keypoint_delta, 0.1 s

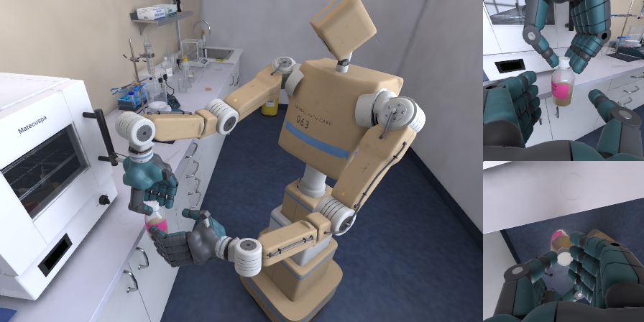R -255 572 559, -1 100 1, 34 -1 94, 21, tips 0 -24 179, 43 22 183, 14 22 183, -14 22 183, -43 22 183. L -184 631 517, -85 18 49, 50 0 87, 103, tips 0 66 181, 43 -63 184, 14 -63 184, -14 -63 184, -43 -63 184. Camera 726, 2 58 82, 100 -4 0

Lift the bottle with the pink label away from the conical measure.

R500500500505499514495499486t500523491i500489496m500487495r500487495l500489496 L500500500503500504498500496t500501500i500500499m500500499r500500499l500500499
